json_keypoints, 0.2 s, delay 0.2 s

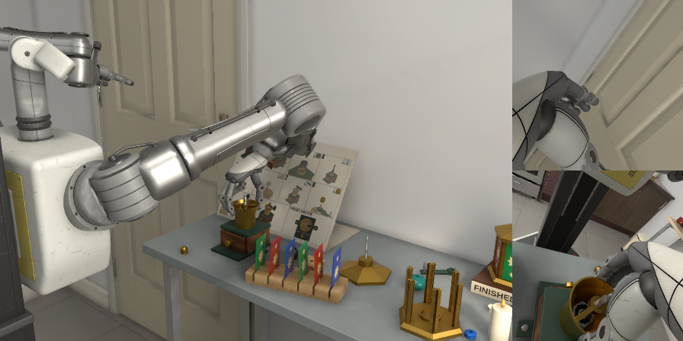R 559 -105 113, -2 -1 -100, -88 48 1, 58, tips 12 9 134, 26 84 135, 7 83 135, -11 47 60. L 576 421 405, 94 -4 -33, -5 -100 -2, 104, tips 9 10 133, 25 -112 135, 7 -113 135, -11 -113 131. Base. Camera -516 -1054 690, 73 61 -31, 64 -77 0
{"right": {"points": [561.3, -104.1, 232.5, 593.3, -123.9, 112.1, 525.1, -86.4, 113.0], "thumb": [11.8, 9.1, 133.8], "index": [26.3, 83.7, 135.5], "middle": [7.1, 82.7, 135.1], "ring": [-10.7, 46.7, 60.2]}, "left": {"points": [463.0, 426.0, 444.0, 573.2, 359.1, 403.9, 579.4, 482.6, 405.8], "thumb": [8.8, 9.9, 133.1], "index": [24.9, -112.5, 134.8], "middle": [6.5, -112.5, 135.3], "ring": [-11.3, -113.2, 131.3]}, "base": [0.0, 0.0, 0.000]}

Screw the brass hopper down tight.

{"right": {"points": [560.3, -104.2, 234.5, 594.6, -125.3, 114.3, 523.5, -85.3, 114.7], "thumb": [11.6, 7.1, 133.8], "index": [26.4, 86.0, 135.7], "middle": [7.1, 84.8, 135.5], "ring": [-10.7, 46.8, 60.2]}, "left": {"points": [462.9, 425.6, 444.1, 573.1, 358.8, 404.0, 579.3, 482.3, 406.0]}, "base": [0.0, -0.1, 0.000]}
